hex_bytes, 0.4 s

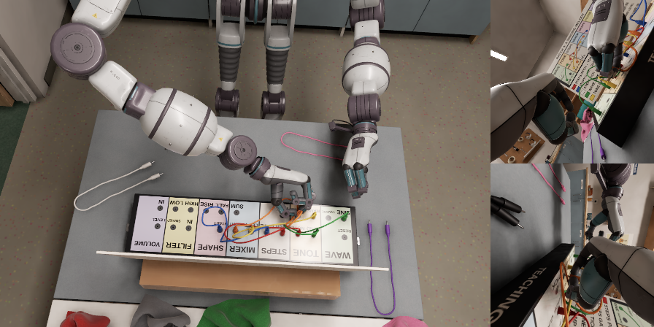R 180 1111 374, 30 58 -76, 94 -8 32, 0, tips 24 43 133, 27 68 136, 9 55 79. L 341 1066 412, 21 57 -79, 44 67 60, 0, tips 24 -46 133, 27 -71 135, 9 -54 93. Base. Camera 1194, 2 90 43, 100 -3 0

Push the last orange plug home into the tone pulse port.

8337EF85B800800800FED7FC7BE81D7F683C825800800800800800800800800800FFF800800800800800800800800800800800800
